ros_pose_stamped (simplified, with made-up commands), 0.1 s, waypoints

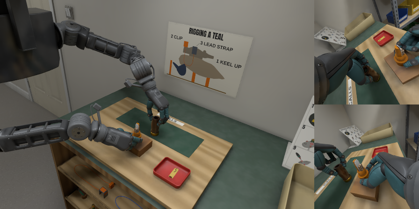R 637 90 67, -1 81 -58, 100 1 0, 14, tips 19 27 124, 19 67 125, 6 45 62, -10 43 56. L 647 208 97, -1 0 -100, -100 -1 1, 29, tips 15 -23 124, 24 -67 126, 6 -68 125, -10 -40 64. Camera 1061 -398 614, -48 71 -51, 80 60 7
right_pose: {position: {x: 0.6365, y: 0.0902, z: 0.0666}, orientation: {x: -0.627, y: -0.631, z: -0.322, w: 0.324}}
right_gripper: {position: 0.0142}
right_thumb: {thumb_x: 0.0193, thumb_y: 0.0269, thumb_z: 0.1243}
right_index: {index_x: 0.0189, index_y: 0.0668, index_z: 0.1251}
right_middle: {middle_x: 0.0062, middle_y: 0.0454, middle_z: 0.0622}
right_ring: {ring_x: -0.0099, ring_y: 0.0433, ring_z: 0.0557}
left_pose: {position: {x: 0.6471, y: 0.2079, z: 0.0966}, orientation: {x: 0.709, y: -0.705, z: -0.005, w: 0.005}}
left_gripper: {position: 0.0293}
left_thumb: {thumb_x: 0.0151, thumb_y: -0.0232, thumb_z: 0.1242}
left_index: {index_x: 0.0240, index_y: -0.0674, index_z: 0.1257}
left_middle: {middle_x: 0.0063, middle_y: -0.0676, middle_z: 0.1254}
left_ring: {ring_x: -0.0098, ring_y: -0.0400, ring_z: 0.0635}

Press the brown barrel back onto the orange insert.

right_pose: {position: {x: 0.6351, y: 0.0903, z: 0.0635}, orientation: {x: -0.630, y: -0.633, z: -0.315, w: 0.322}}
right_gripper: {position: 0.0000}
right_thumb: {thumb_x: 0.0227, thumb_y: 0.0607, thumb_z: 0.1104}
right_index: {index_x: 0.0200, index_y: 0.0374, index_z: 0.1132}
right_middle: {middle_x: 0.0062, middle_y: 0.0445, middle_z: 0.0631}
right_ring: {ring_x: -0.0099, ring_y: 0.0433, ring_z: 0.0558}
left_pose: {position: {x: 0.6468, y: 0.2077, z: 0.0973}, orientation: {x: 0.704, y: -0.710, z: -0.006, w: 0.004}}
left_gripper: {position: 0.0147}
left_thumb: {thumb_x: 0.0163, thumb_y: -0.0398, thumb_z: 0.1207}
left_index: {index_x: 0.0221, index_y: -0.0570, index_z: 0.1225}
left_middle: {middle_x: 0.0062, middle_y: -0.0592, middle_z: 0.1221}
left_ring: {ring_x: -0.0098, ring_y: -0.0400, ring_z: 0.0606}
